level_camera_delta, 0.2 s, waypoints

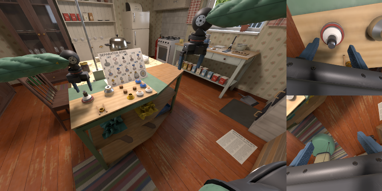R 265 208 535, 0 100 0, 97 0 23, 110. L -403 374 541, 0 100 0, 97 0 23, 72. Camera 1262, 0 62 79, 100 0 0

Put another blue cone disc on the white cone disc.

R501500500500500500500 L533479525500500500500
